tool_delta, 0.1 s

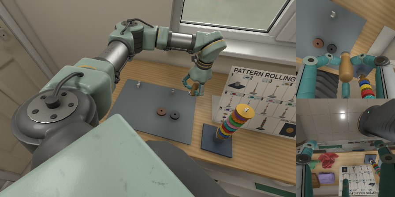R 535 229 -132, 0 100 0, -67 0 74, 142, tips 0 -82 147, 71 41 147, -71 41 147. L 216 514 444, 0 100 1, 80 0 60, 23, tips 0 20 132, 17 -10 132, -17 -9 132. Base. Head 48 52. Camera 693, 0 79 61, 100 0 0

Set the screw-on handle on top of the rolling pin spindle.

R500500500500500500500 L470500462500500476485t500496498i493503497m506503497 B500500500
